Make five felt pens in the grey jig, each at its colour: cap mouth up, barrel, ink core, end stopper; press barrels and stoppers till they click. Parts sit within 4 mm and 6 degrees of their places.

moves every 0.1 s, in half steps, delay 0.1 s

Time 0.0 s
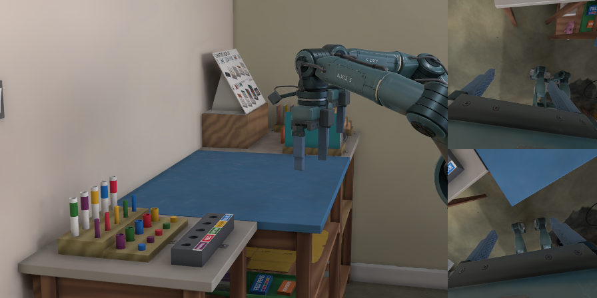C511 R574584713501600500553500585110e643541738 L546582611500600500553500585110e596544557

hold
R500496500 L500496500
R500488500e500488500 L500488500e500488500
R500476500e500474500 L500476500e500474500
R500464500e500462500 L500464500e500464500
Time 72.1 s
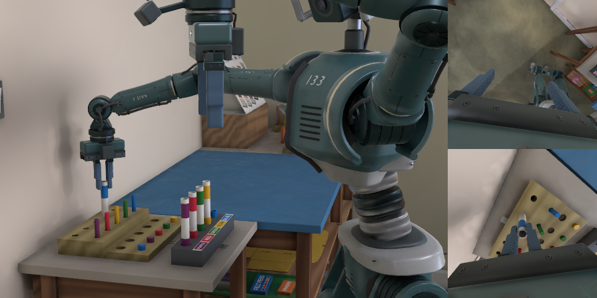C511 R418616695501600500587499549018e491542695 L495537481500600500487500599110e567499469

R502416501
R508406500
R527404500
R551416498
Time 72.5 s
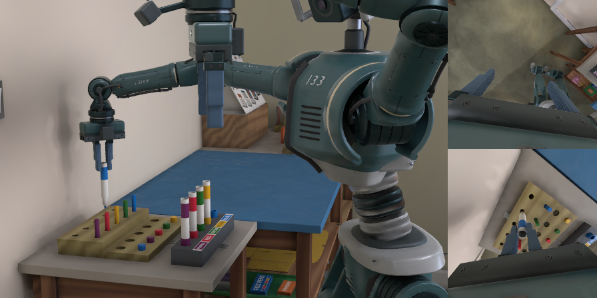C511 R419600695500600500587500549018e493535697 L495537481500600500487500599110e567499469

R576438497
R593462494
R602484493
R607498492e588516555
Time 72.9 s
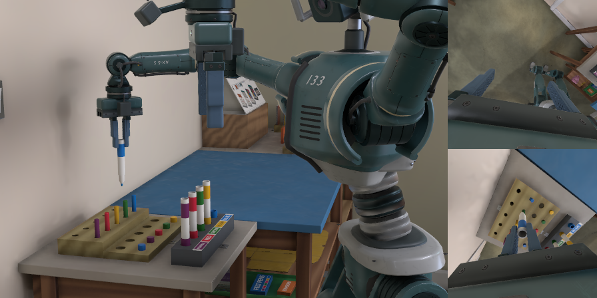C511 R433586695500600500587500550018e507530709 L495537481500600500487500599110e567499469

R606510494
R606518494
R604524493
R602528493
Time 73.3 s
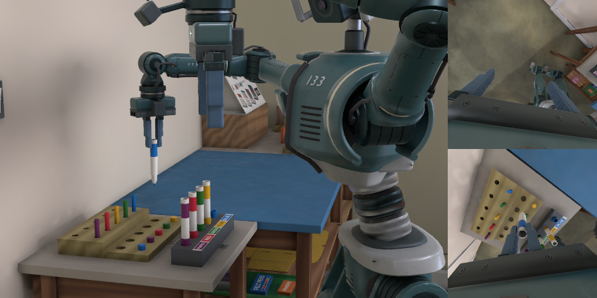C511 R456587693500600500587500550018e526536720 L495537481500600500487500599110e567499470

R602532493
R600536494
R595540495e586558505
R589544495e584556498
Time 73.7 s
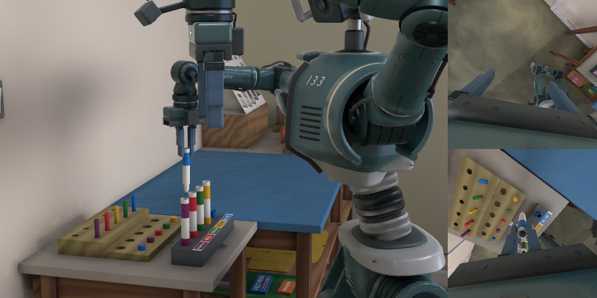C511 R477594692500600500587500550018e544548724 L495537481500600500487500599110e567499470

R564540494e562542493
R540532497e541520495
R517516499e516510496
R504506499e504504499
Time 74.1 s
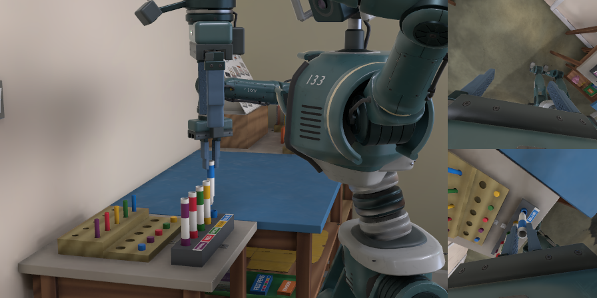C511 R491602691500600500587500550018e558556723 L495537481500600500487500599110e567499470

hold
hold
R499508502
R499520502
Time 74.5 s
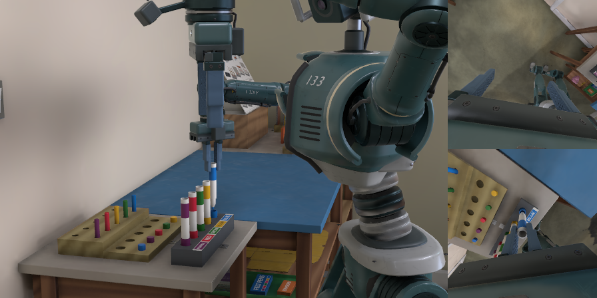C511 R492602691501600500587499550018e558557723 L495537481500600500487500599110e567499470

R502532501
R502538501
R500536500
R500532500
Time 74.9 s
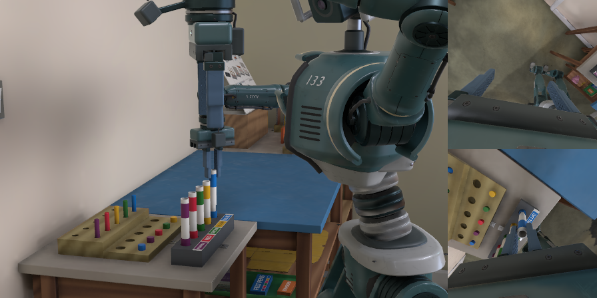C511 R492608691501600500587499550018e559557723 L495537481500600500487500599110e567499470

R499530502
R501528502
R502520501
hold
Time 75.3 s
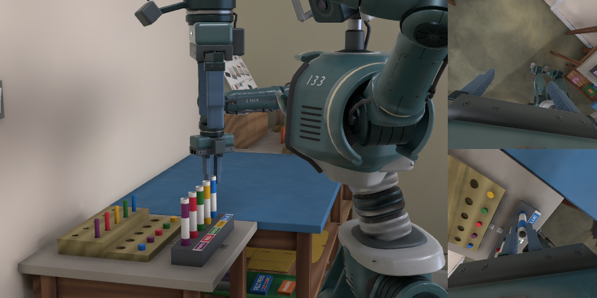C511 R492612691500600500587500549019e559556723 L495538480500600500487500599110e567499469

hold
R502508501
R502504501499498498510
R502502501499498498508
R500500500
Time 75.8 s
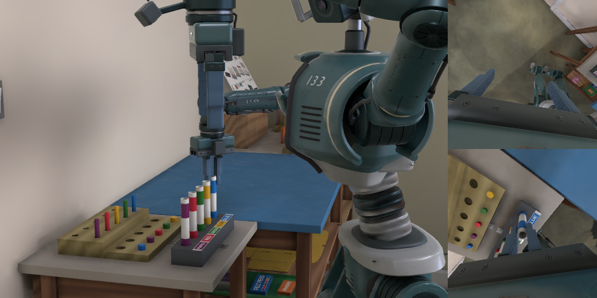C511 R492612691501600500587499550021e559556723 L495538481500600500487500599110e567500470

hold
hold
hold
R500470500
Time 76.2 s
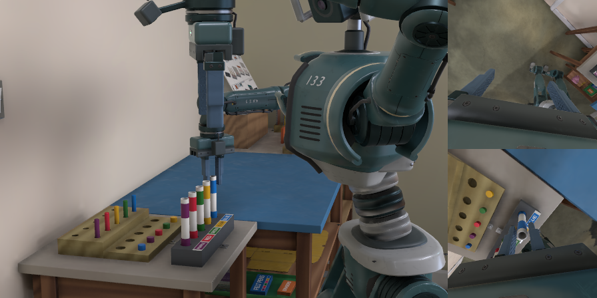C511 R492612691501600500586499550026e559556723 L495537481500600500487500599110e567499470

R495442496
R472434483
R445446467
R420470453500500500500
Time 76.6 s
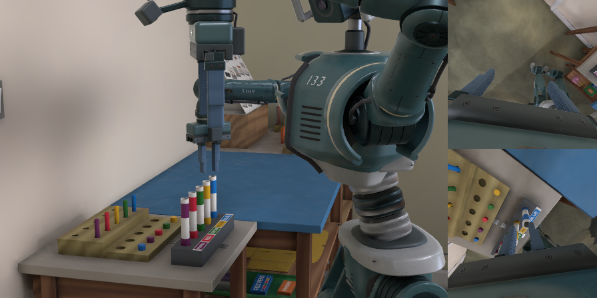C511 R488602689501600500586499550026e555554724 L495537481500600500487500599110e567499470

R406494445
R402512442
R402520442e385442466
R402524442e386452454
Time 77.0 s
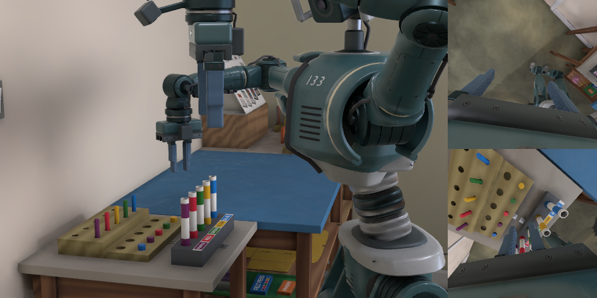C511 R469601677502600500587499550026e532541722 L495537481500600500487500599110e567499470

R401524441e393460446
R402530442e398474436
R404532443
R404536443
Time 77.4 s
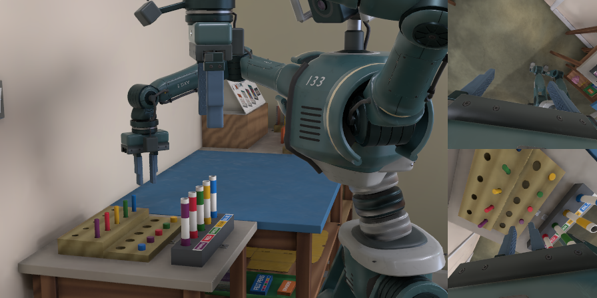C511 R448606665502600500587498550026e508533710 L495538481500600500487500599110e567500470

R406538445
R407544448
R414548452
R437546465
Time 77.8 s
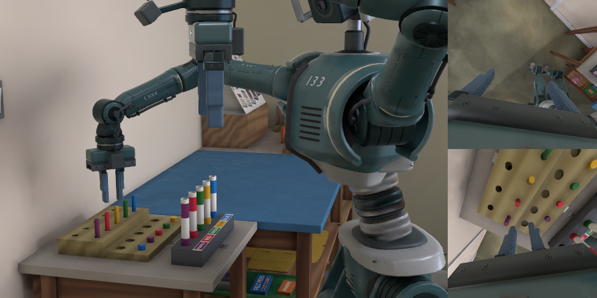C511 R429614653502600500587499550026e490535693 L495537481500600500487500599110e567500470

R462538480
R483524493
hold
R499502502499500502500
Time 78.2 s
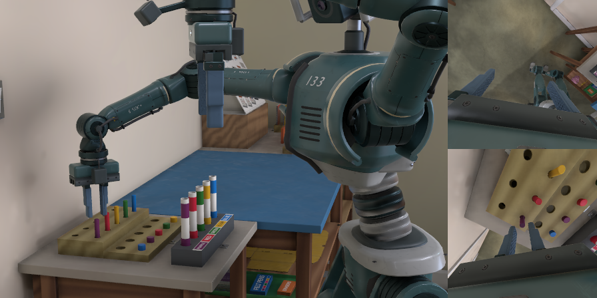C511 R422621649501600500587499550026e483541683 L495537481500600500487500599110e567500470

hold
R499502502
R499512502
R499522504
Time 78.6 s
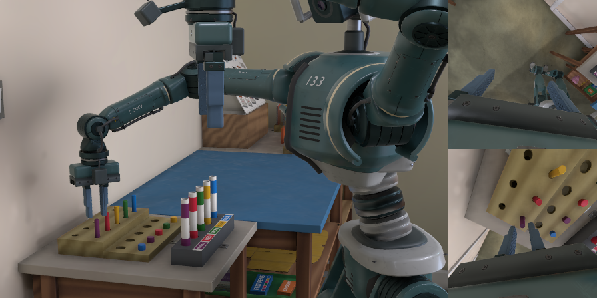C511 R422621649501600499587500550026e483541683 L495537481500600500487500599110e567500470

R499520502499500502500
R499510502499500502483
hold
hold
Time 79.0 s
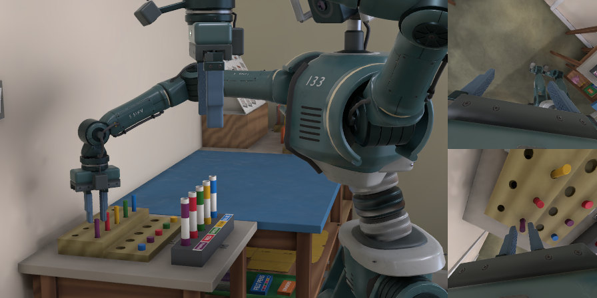C511 R422625649500600499587500550019e483542683 L495537481500600500487500599110e567500470

hold
R500500500500500500496
hold
R500500500500500500496
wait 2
R500470500e503478503
R500436500
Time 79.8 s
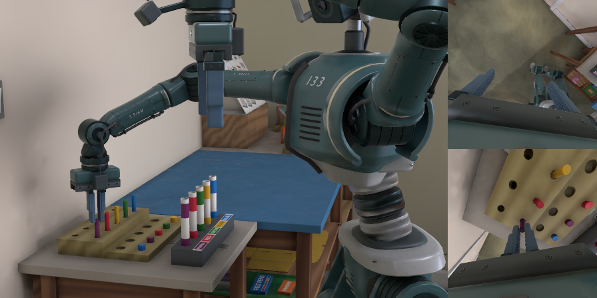C511 R422624650500600499587500550011e483542683 L495537481500600500487500599110e567500470

R502404499
R509394497
R525392493
R545398488
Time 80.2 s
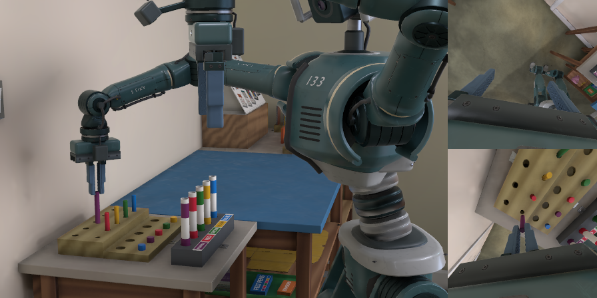C511 R423604649500600499587501550011e485533686 L495537481500600500487500599110e567500470

R568412482e537450536
R586428477501500498500
R600450473
R607464471
